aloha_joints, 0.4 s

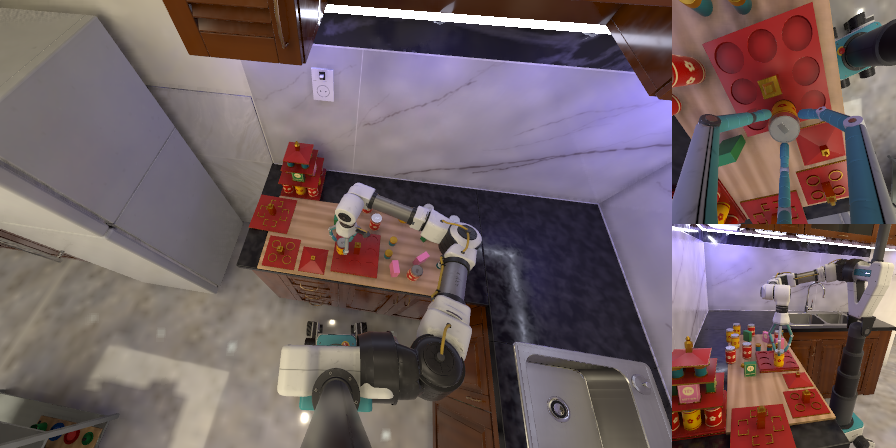R joints 73 30 -84 96 -104 88 120, 474 -27 114, 0 3 -100, -57 82 3, 54, tips 0 -29 199, 26 16 200, -35 22 200. Torso joints 480. Base. Camera 42 -5 1135, 46 1 -89, 2 -100 0
[1.271, 0.531, -1.459, 1.681, -1.824, 1.532, 2.100, 0.31, 0.000, -0.029, 0.199, 0.026, 0.016, 0.200, -0.035, 0.022, 0.200, 0.480, 0.000, 0.000, 0.000]

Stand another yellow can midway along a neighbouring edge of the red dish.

[1.345, 0.569, -1.434, 1.696, -1.748, 1.583, 2.074, 0.43, 0.000, -0.042, 0.200, 0.036, 0.022, 0.199, -0.041, 0.024, 0.200, 0.480, 0.000, 0.000, 0.000]
